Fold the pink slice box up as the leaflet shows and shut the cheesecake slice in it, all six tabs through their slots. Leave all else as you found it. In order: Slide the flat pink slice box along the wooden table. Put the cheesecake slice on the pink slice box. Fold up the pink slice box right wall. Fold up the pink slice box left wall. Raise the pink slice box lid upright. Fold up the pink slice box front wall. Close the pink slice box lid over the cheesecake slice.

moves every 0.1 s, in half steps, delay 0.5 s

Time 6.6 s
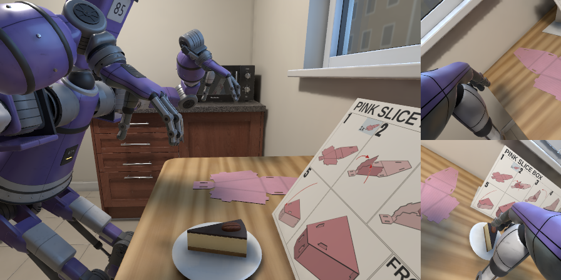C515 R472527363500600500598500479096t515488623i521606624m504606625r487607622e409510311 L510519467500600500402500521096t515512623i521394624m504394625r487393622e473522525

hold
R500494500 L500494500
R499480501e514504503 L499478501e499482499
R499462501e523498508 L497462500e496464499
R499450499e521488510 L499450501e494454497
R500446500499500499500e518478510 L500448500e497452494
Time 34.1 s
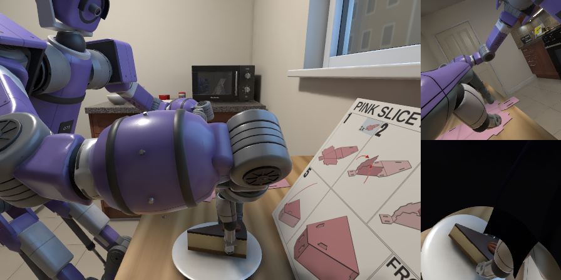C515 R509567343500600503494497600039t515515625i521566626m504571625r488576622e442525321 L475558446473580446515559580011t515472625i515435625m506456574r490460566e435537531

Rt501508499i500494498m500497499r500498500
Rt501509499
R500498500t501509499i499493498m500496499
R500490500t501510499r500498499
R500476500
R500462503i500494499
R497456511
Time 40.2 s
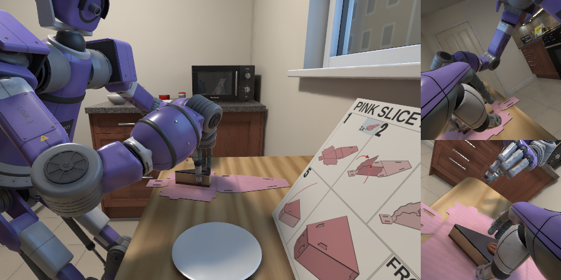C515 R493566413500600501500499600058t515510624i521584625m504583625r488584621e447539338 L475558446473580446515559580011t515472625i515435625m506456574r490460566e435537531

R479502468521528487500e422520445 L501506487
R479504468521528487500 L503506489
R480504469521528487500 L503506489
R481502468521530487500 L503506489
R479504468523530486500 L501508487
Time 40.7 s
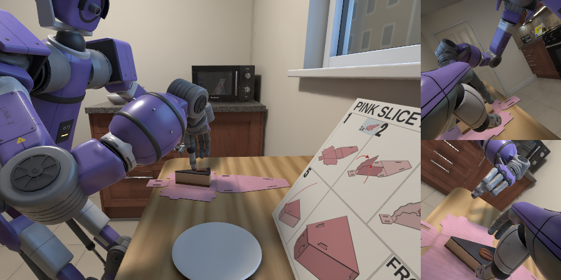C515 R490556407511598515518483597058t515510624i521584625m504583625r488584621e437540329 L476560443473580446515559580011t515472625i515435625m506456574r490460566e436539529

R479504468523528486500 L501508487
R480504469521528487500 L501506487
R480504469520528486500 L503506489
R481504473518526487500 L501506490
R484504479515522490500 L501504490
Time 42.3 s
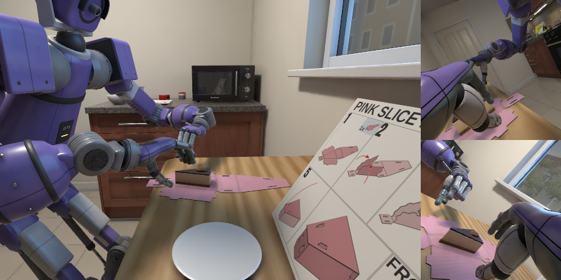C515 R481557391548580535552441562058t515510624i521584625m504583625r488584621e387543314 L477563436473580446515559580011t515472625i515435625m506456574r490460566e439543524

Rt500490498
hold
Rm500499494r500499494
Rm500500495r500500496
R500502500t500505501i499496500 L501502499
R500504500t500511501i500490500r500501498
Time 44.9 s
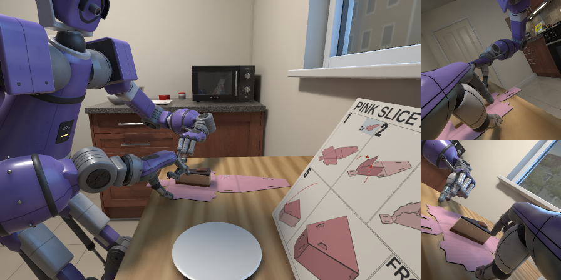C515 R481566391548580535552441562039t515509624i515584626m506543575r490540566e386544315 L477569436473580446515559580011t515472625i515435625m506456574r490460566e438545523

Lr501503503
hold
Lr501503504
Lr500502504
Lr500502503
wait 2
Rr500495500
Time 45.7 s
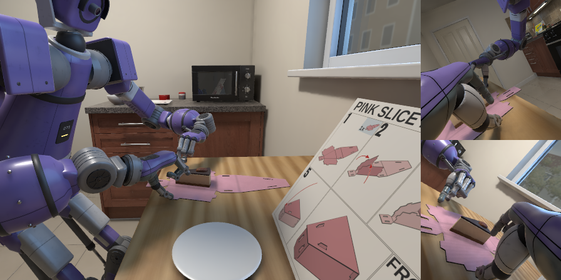C515 R481566391548580535552441562039t515509624i515584626m506543575r490540566e386544315 L477569436473580446515559580011t515472625i515435625m506456574r491468571e438545523

hold
Rr500496501
Rr501497503
Rr501497503
Rr500497503
Rr500498504
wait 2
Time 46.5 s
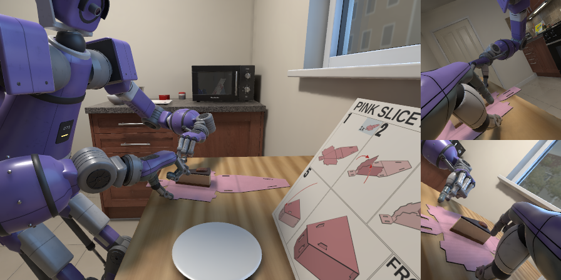C515 R481566391548580535552441562039t515509624i515584626m506543575r490535568e386544315 L477569436473580446515559580011t515472625i515435625m506456574r491469573e438545523

R504508504 L504508499
R507514510 L507514499
R506514508 L507514499
R503510503 L503510500
Lt500501500
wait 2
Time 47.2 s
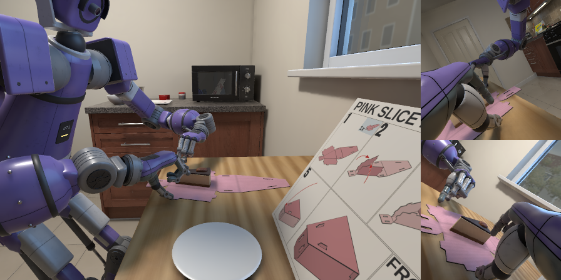C515 R481567392548580535552441562039t515509624i515584626m506543575r491531573e387546316 L477570436473580446515559580011t515472625i515435625m506456574r491469573e438546522

R501502507 L501502493e504496501
R503498511 L503500489
R504498513 L503500489
R503498511 L501500490
R501498510 L501498490
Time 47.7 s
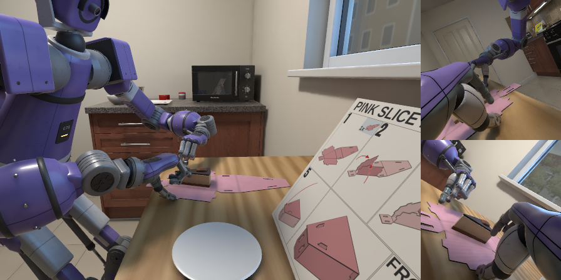C515 R482568392548580535552442562037t515512624i515584626m506543575r491531573e387546316 L478571436473580446515559580009t515470624i515435625m506456574r491469573e438546521

R501498510 L501498490
R501494507 L501496490
R501490504 L501494493
R501486504 L500488494
R501482504 L499482496
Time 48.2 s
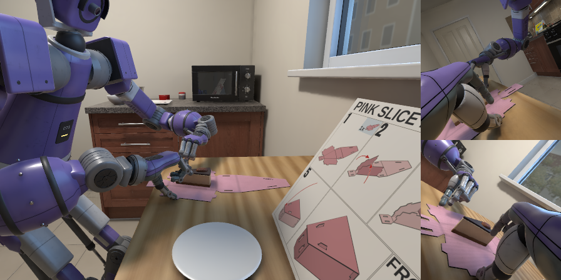C515 R482567395548581535552442562043t512506624i515584626m506543575r491531573e388549319 L479570434473580447515558580013t517474625i515435625m506456574r491469573e440546521

R500476506 L499476496
R500472508 L500474494
R503470511 L501472490
R503470514 L503470486
R503470517 L504470482
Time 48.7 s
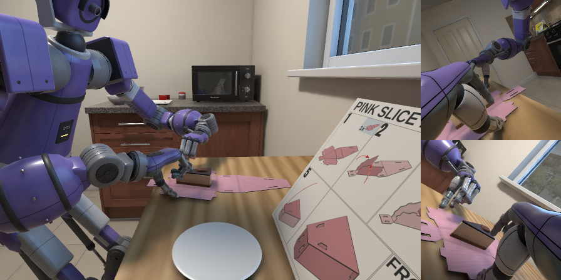C515 R483564395548581535552442563045t511504624i515584626m506543575r491531573e389549319 L479567433473580447515558580017t516478625i515435625m506456574r491469573e441546521

R503474520 L504472479
R504478521 L503478477
R506482520 L503484477
R504488518 L503488480
R503492511 L501492484
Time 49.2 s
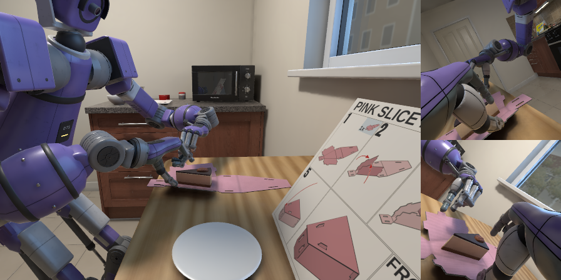C515 R483556398548581535552442563045t511504624i515584626m506543575r491531573e392551321 L480560430473580447515558580017t516478625i515435625m506456574r491469573e443544520

R497492492 L497492503
R493494470501500499500 L493492524499498501500
R486516458496496493500 L490514541496492504500
R483542461490490487500e456452454 L490540544496486507500
R483558469487488485500e464454459 L493556538496484510500
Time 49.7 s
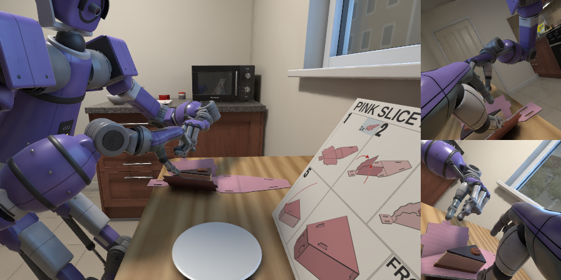C515 R484553402548581535552442563043t511506624i515584626m506543575r491531573e397555325 L480556427473580447515558580014t516475625i515435625m506456574r491469573e447544518

R487556482487488485500 L497554525496484510500
R493536490 L499536513499490507500
R499512496497498497500
hold
hold
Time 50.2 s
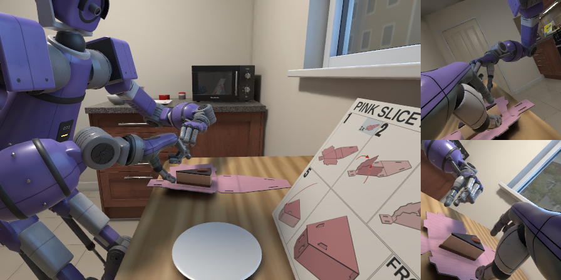C515 R481560393553578533543442570040t515509624i515584626m506543575r491531573e389545315 L478563436474577442504561579012t515473625i515435625m506456574r491469573e437543524

hold
hold
R500500503
hold
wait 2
R499508510493496493500 L508510494499494504500
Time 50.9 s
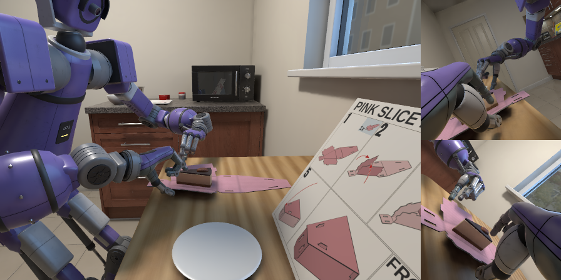C515 R480563392554578532540443572040t515509624i515584626m506543575r491531573e388542312 L478566437474576441500561579012t515473625i515435625m506456574r491469573e434544525

R499518521486492486500 L518518487496486507500
R500520531484488482500 L518518479496482510500e494512489
R502512535486486483500 L513508473496482510500e496508493
R500496534486486483500 L510492473496482510500
R497480528484486485500 L507476476496480510500
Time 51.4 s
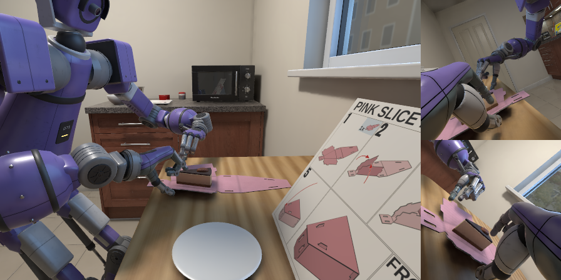C515 R480564392555578532539443572040t515509624i515584626m506543575r491531573e388543313 L478566436474576441500561579012t515473625i515435625m506456574r491469573e434545525

R496474527483486483500 L507470479496480510500
R497478528484486482500 L507474479496480510500
R499482530487488485500 L508478477496482510500
R502486530489488486500 L508482474497484509500
R503488528489490489500 L507490473497488506500
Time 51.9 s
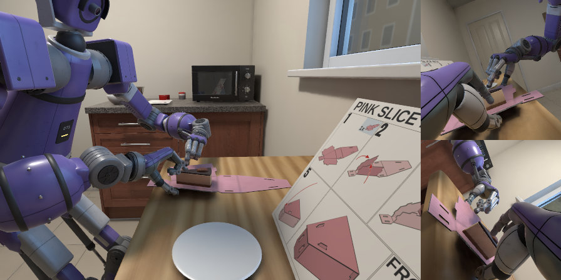C515 R480565401564572528520450584040t515509624i515584626m506543575r491531573e393547316 L483566430478571433480563575012t515473625i515435625m506456574r491469573e433547523

R503490525491494492500 L507496473499490504500
R504492524 L506500477
R504492524 L506502480
R504494518500498500500 L504504484
R504498513 L503502489
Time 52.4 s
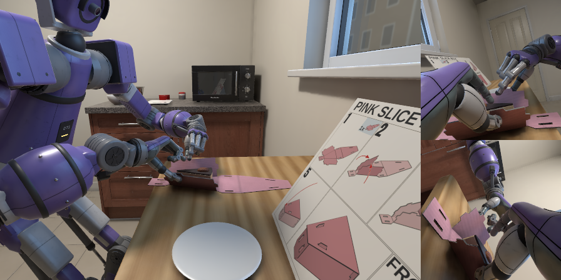C515 R480560408570566526505459591041t515507624i515584626m506543575r491531573e399549319 L485561424483568429464563569013t515473625i515435625m506456574r491469573e432547523

R501500507
hold
hold
hold
R500504503492502500500
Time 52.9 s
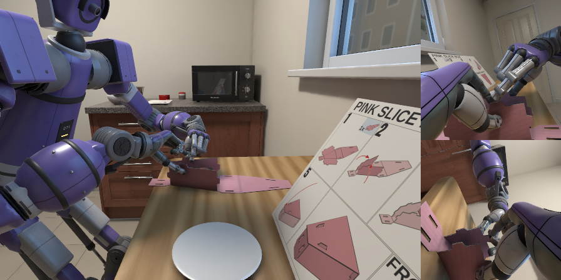C515 R482558413571565526502461592041t515507624i515584626m506543575r491531573e403553324 L486561419484568428461563568013t515473625i515435625m506456574r491469573e434549521

R501506507480504500500 L500500497
R501506507473504502500
R503508506473502502500
R501506504479502502500
R500506503484500502500 L500500500
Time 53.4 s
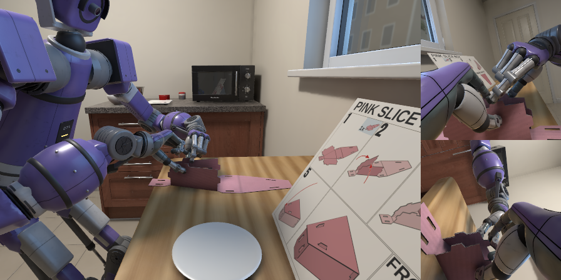C515 R482559414571566524502463593041t515508624i515584626m506543575r491531573e403554325 L486561418484568428461563568013t515473625i515435625m506456574r491469573e434549521

R499504499490500501500 L500498506
R499504493 L499498510
R497502492 L499498516
R497500492 L500498517
R499500496497500503500 L510492515
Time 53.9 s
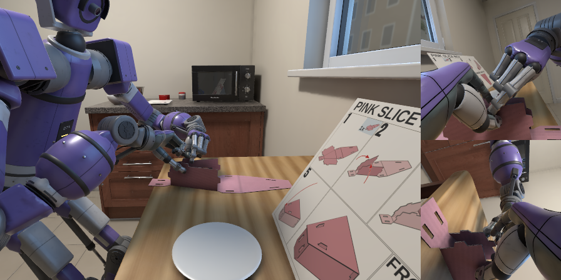C515 R482560415571570509504483599041t515508624i515584625m506543575r491531573e409557331 L486561418484568428461563568014t514474625i515435625m506456574r491469573e435549520

R501500499492498509500 L520484511
R504500501487498516500 L530466510
R504500501485498521500 L538452510
R503500503485498524500 L555438512500496503500
R504500501486500526500 L571436514503492506500e555466501
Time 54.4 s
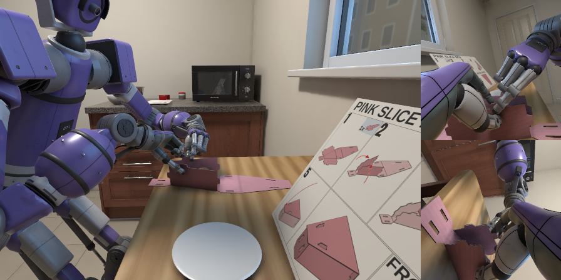C515 R481561413570571507504486599041t515508624i515585625m506543575r491531573e409556329 L487560422484568428462563568012t515473625i515435625m506456574r491469573e433548522

R504500501492500523500 L575456512509486511500
R503498500497500517500 L572482507514478517500
L564498501517474523500
L561504501517472523500
L558506501516472521500
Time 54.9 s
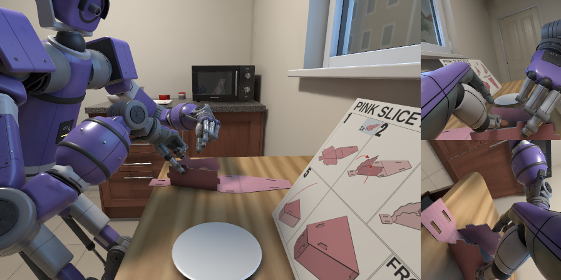C515 R482561413557582499504498600041t515508624i515585625m506543575r491531573e423554333 L499548424484568428459561567012t515473625i515435625m506456574r491469573e443542522

L559506500517472520500
L561504498519474521500
L559506500517474523500
L561506501517472523500
L559506500517472520500
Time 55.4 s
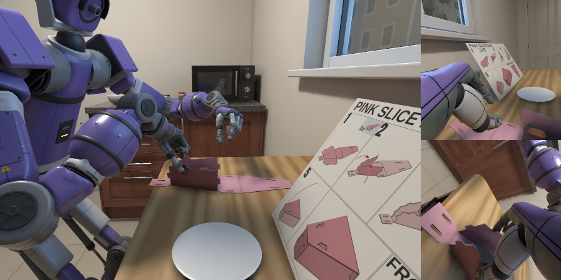C515 R482561413550586498504500600041t515508624i515585626m506543575r491531573e426553334 L518547426486575436432540562012t515473625i515435625m506456574r491469573e454534521

L558506495517474520500
L556510488519474521500
L551516480519474521500
L548522471517472523500
L545524466517472523500
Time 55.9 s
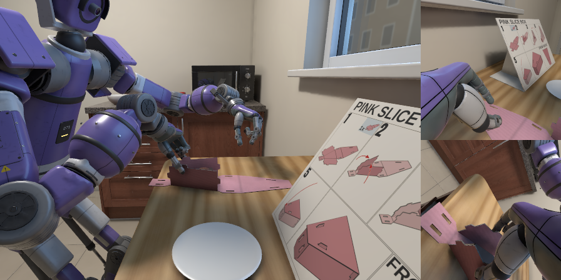C515 R482561413550586498504500600041t515508624i515585626m506543575r491531573e426553334 L532548426484581444415518549012t515473625i515435625m506456574r491469573e465529515

L545524466519472521500
L545524466519474521500
L546526467517474520500
L548526466517474520500
L545528466517474520500
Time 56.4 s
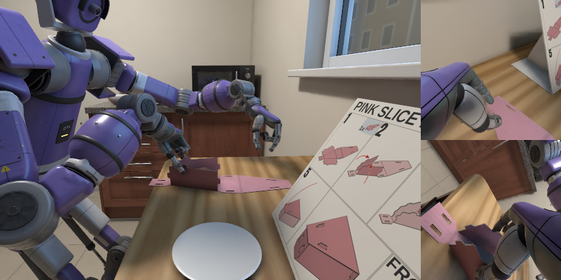C515 R482561413550586498504500600041t515508624i515585626m506543575r491531573e426553334 L545553421479585452404493528012t515473625i515435625m506456574r491469573e477526500

L534540471514478517500
L524552479511484511500
L511552489506492506500
L503542497
L499532501
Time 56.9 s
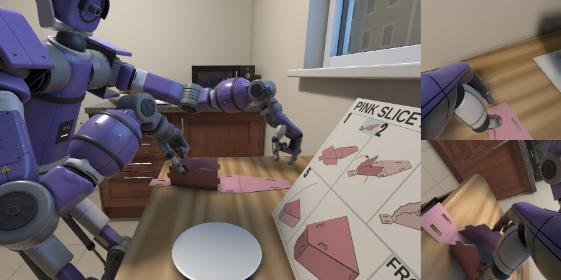C515 R482561413550586498504500600041t515508624i515585626m506543575r491531573e426553334 L558561412472587460405469500012t515473625i515435625m506456574r491469573e486519476

L500518500501500499500
L500510500
R500500500
hold
hold
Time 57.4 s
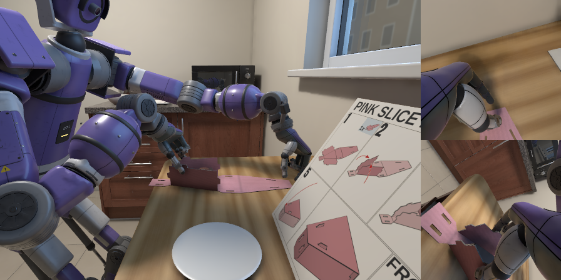C515 R482561413550586498504500600041t515508624i515585626m506543575r491531573e426553334 L560571410470588462406465494012t515473625i515435625m506456574r491469573e486518465

L493502499
L486502500
L483502500e497506525
L484502502
R500500497 L486502500
L487500502
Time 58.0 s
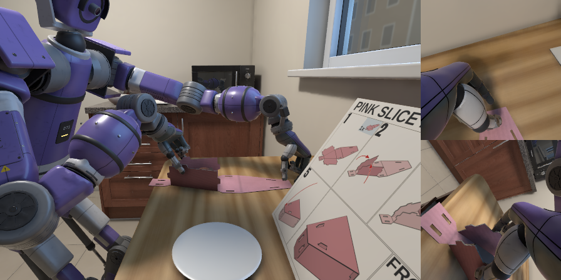C515 R482561413550586498504500600041t515508624i515585626m506543575r491531573e426553334 L559572410471588463406466494012t515473625i515435625m506456574r491469573e486519465

L492496500
L494490500
R503500500 L496478499
L494468500
L492460500
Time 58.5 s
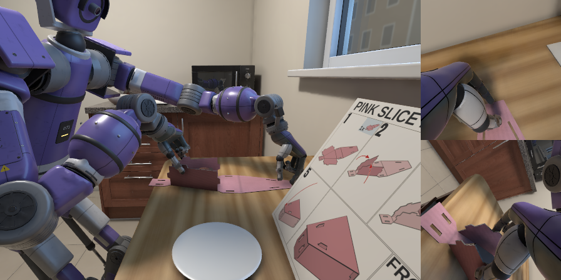C515 R482561413550586498504500600041t515508624i515585626m506543575r491531573e426553334 L556571410471588463406466494013t515473625i515433625m506456574r491469573e485521471

L487454502
L483448500
L480446500
R503500500 L475444500
Re500504506 L469446500
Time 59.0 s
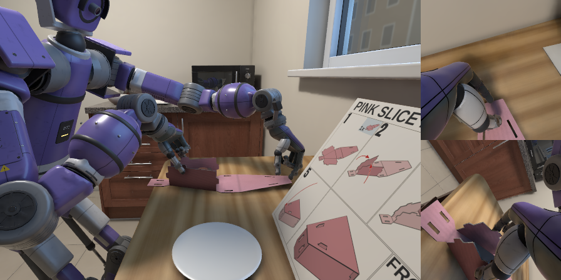C515 R482561413550586498504500600041t515508624i515585626m506543575r491531573e426553334 L555565410471588463406466494013t515473625i515432626m506456574r491469573e486519473

L465444502
L460446503
L458452503e500484528
L456458502
L455462503
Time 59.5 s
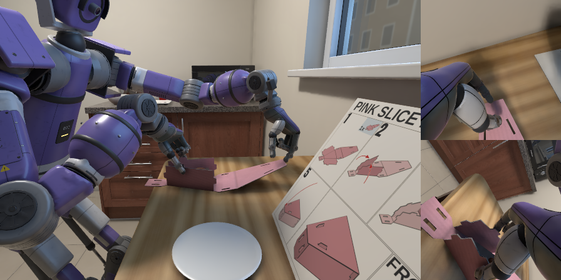C515 R482561413550586498504500600041t515508624i515585626m506543575r491531573e426553334 L548550410471588462406466494013t515473625i515432626m506456574r491469573e486516479

L459466502
L484474502
L516486504
L550516507494504506500i500501500
L571546508492508509500
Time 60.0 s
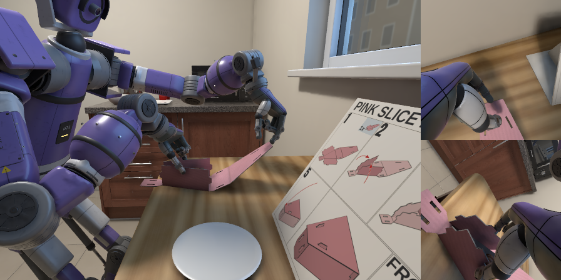C515 R482561413550586498504500600041t515508624i515585626m506543575r491531573e426553335 L537538411471588462406467493013t515473625i515432626m506456574r491469573e486513485

L561560507492508509500
L541556501492506506500
R500500500 L530554501493504504500
L530556501494504503500
L533570501493506504500
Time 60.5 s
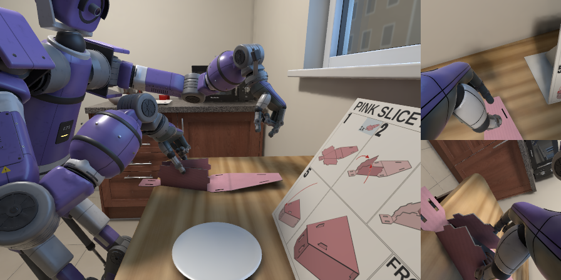C515 R482561413550586498504500600041t515508624i515585625m506543575r491531573e426553335 L545541412465585460408462499012t515472625i515434626m506456574r491469573e487512483

L531586500492508506500
L520562500
L507524501
hold
L500500500500500500500
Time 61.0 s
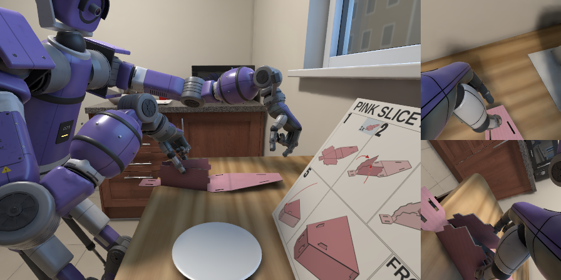C515 R482561413550586498504500600041t515508624i515585625m506543575r491531573e426553335 L553555413460581457410458505012t515472625i515434626m506456574r491469573e487515475

L501500499
hold
hold
hold
R497502500 L490530504497500503500
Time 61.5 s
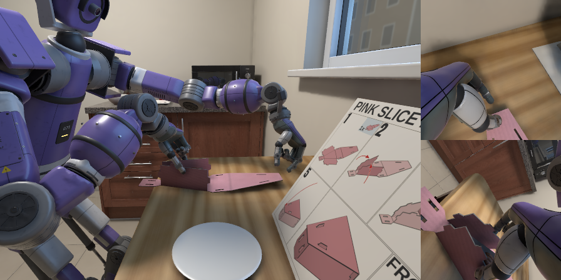C515 R482561413550586498504500600041t515508624i515585625m506543575r491531573e426553335 L555563412457579456411456509012t515472625i515434626m506456574r491469573e487517470

R494502500 L477556506496502504500
R493504499 L460548506497508509500
R493502499 L451510502499514510500e493514530
L452460503499524507500
L463420503496532501500
R500502500 L472398503496536499500
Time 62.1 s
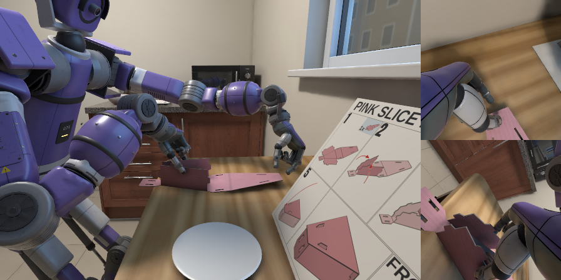C515 R482562413550586498504500600041t515508624i515585625m506543575r491531573e426553335 L553569413455578456411455510012t515472625i515434626m506456574r491469573e486521472

L472402503494538497500
L470422504494538494500
L472448503494538494500
L470460502494538494500
L470462502494538494500
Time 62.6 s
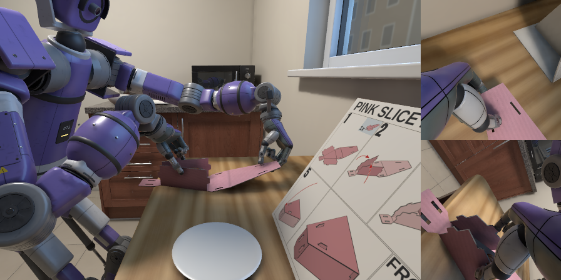C515 R481562413550586498504500600041t515508624i515585625m506543575r491531573e425553334 L541554414443575467418453533012t515472625i515434626m506456574r491469573e486519478

L470464502494538494500
L470466502494536494500
L472472500493536493500
L473478502493536490500
L473484502490534490500
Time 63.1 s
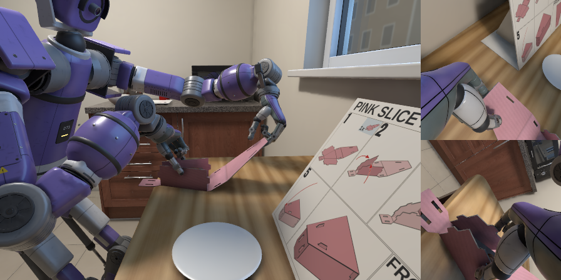C515 R481562413550586498504500600041t515508624i515585625m506543575r491531573e425553334 L533541416439578483432460561012t515472625i515434626m506456574r491469573e487514480

L473484502490536490500
L473486502490536490500
L473484502490536490500e500494506
L473488502490534490500
L476490502490534490500
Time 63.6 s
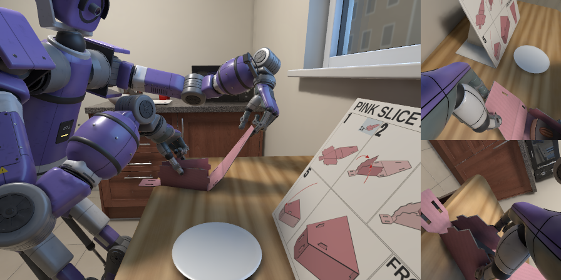C515 R481562413550586498504500600041t515508624i515585625m506543575r491531573e425553334 L526535416442582496450469581012t515472625i515434626m506456574r491469573e487513480

L479496502487534493500
L482498502486534494500
L482502502484532493500
L482502502484532493500
L483502503486528494500
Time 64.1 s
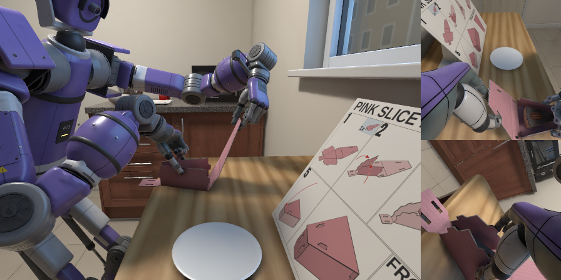C515 R481562413550586498504500600041t515508624i515585625m506543575r491531573e425553334 L519532417452587506480482596012t515472625i515434626m506456574r491469573e487512481

L489502500490522496500
hold
L497500500
L499500501500500500500
L500500500
